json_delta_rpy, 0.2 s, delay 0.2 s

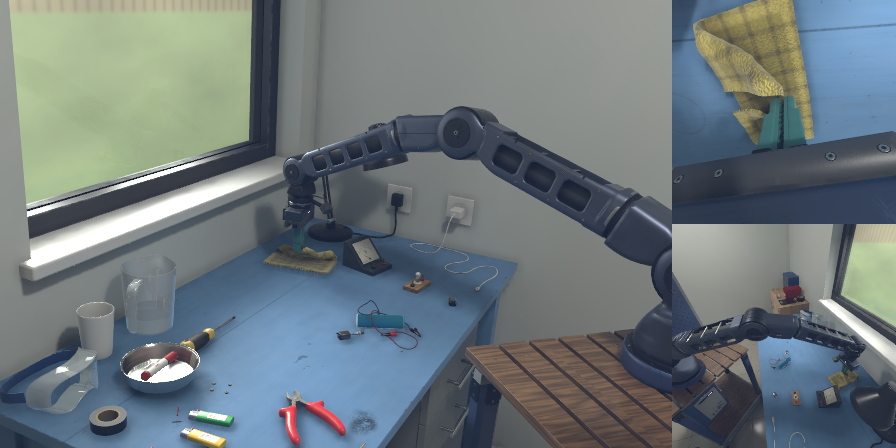R 976 445 806, 0 0 -100, -81 58 0, 3. Camera -777 944 1506, 89 -31 -32, -31 -95 6

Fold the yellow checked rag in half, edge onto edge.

{"arm": {"position": {"x": -4.7, "y": 3.6, "z": -8.4}, "grip": 0.00}}
